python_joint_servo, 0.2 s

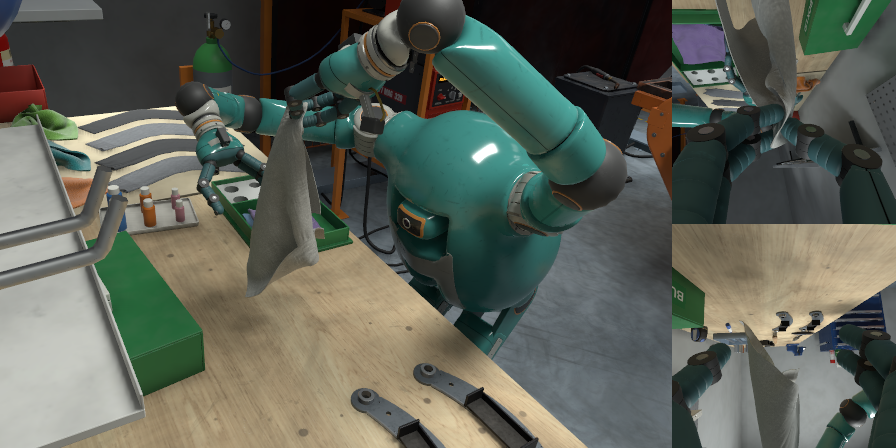R joints 91 72 -36 98 -52 70 48, 525 -101 158, 2 84 -55, -100 2 0, 89, tips 0 -54 145, 12 53 146, -12 53 147. L joints 150 67 -78 64 -39 84 39, 549 98 393, 17 -74 -65, 97 1 25, 0, tips 0 6 143, 12 -8 146, -12 -7 145. Torso joints 374. Base. Camera 978 697 654, -56 -66 -51, -79 61 7
right.servo_j([1.589, 1.264, -0.623, 1.703, -0.899, 1.218, 0.845])
right.gripper.move(0.089)
right.move_thumb(0.000, -0.054, 0.145)
right.move_index(0.012, 0.053, 0.146)
right.move_middle(-0.012, 0.053, 0.147)
left.servo_j([2.615, 1.177, -1.359, 1.125, -0.682, 1.470, 0.681])
left.gripper.move(0.000)
left.move_thumb(0.000, 0.006, 0.143)
left.move_index(0.012, -0.008, 0.146)
left.move_middle(-0.012, -0.007, 0.145)
torso.move(0.374)
base.move(0.000, 0.000, 0.000)

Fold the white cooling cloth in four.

right.servo_j([1.569, 1.265, -0.610, 1.703, -0.884, 1.210, 0.825])
right.gripper.move(0.090)
left.servo_j([2.609, 1.180, -1.343, 1.136, -0.657, 1.460, 0.691])
left.move_thumb(0.000, -0.001, 0.140)
left.move_index(0.012, -0.001, 0.142)
left.move_middle(-0.012, -0.003, 0.143)
